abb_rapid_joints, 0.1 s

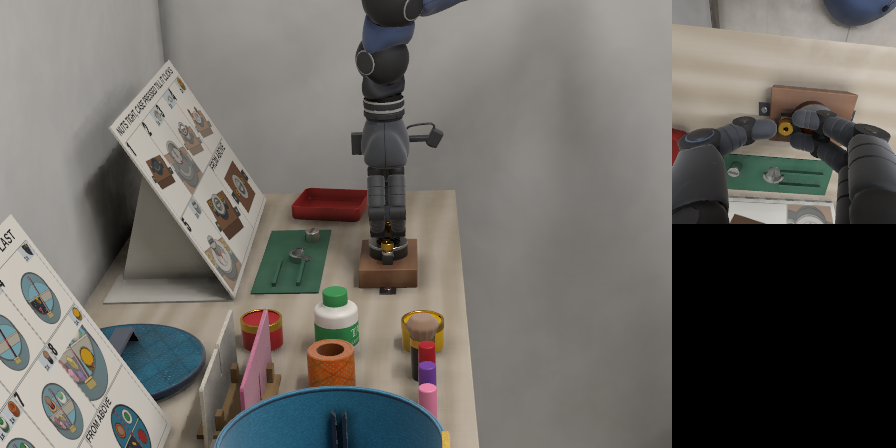R joints 120 50 -121 108 -78 16 46, 728 -363 854, 0 0 -100, -14 99 0, 16, tips 0 -20 159, 15 19 160, -15 18 160. Torso joints 505. Base. Camera 495 1182 1459, 19 -92 -36, -98 -18 -5
MoveAbsJ [120.4,50.1,-120.6,108.0,-78.2,15.6,46.4], vmax, fine, tool0;
g_MoveTo 15.9;
Set_thumb [0.0,-20.1,158.6];
Set_index [15.2,18.7,160.0];
Set_middle [-15.2,17.9,159.9];
Set_torso [504.7];
Set_base [0.0,0.0,0.0];

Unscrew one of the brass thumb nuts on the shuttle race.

MoveAbsJ [119.1,50.6,-118.6,108.0,-79.5,15.1,69.7], vmax, fine, tool0;
g_MoveTo 16.0;
Set_thumb [0.0,-20.0,158.6];
Set_index [15.2,18.5,159.9];
Set_middle [-15.2,18.3,160.1];
